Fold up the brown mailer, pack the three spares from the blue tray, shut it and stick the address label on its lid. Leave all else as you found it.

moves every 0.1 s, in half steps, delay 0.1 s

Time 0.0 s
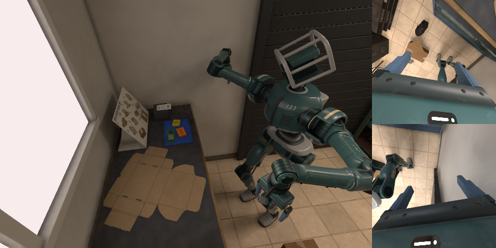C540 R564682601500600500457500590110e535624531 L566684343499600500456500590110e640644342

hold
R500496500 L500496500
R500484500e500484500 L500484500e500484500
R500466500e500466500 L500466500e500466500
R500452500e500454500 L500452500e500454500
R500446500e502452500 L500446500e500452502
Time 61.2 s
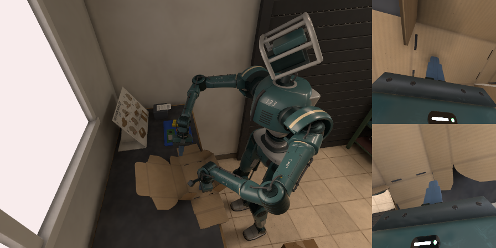C540 R470718442483596477405478478000e510643519 L503733395481596518479478595000e560653333

R390530511e497526462
R418550506500500506500
R453568498502500509500
R499568498500500500500
R533548498498498491500
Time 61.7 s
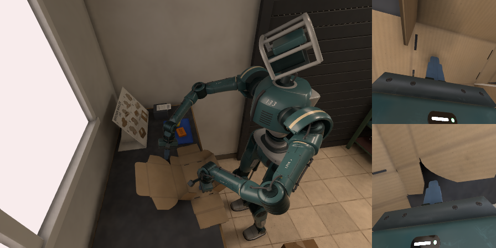C540 R454731444480595476406475479000e510652510 L503733395481596518479478595000e560653333

R553508495495498495500
R569480488494498500500
R585472474489494503500e504474549
R587478450484492504500
R581496425483492502500
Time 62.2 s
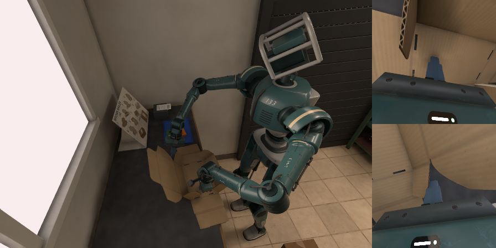C540 R468722441477591466407469480000e511647522 L503733395481597518479479595000e560653334

R559514420484494504500
R535534418486494507500
R516538421488494507500
R498546444
R490542467498500500540
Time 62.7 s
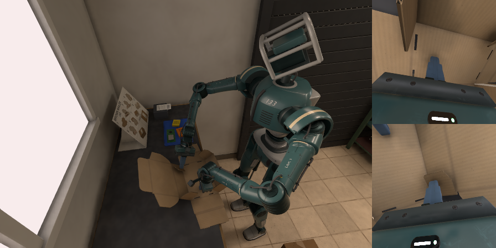C540 R476729422474586456410462479000e511655513 L503733395481596518479478595000e560653334

R500510492506502493540
R519474505514502487540e490466491
R530442520524504479540
R533426531530506472540
R528424544529506466540
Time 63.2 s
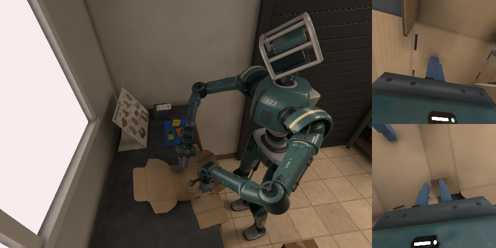C540 R481723424483593467406475478030e509650510 L503733395481596518479478595000e560653334

R517434554528502462540
R500464558519500466540
R489494551511500472540
R487508534504500483540
R491506512501500494537
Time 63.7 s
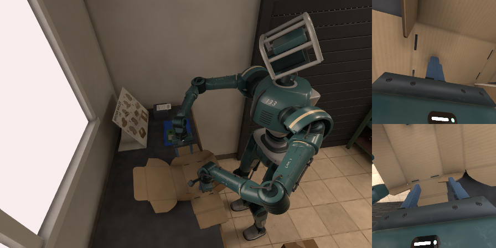C540 R483712438510598484403506477080e509643512 L503733395481596518479478595000e560653334

hold
hold
hold
hold
hold
R492506498
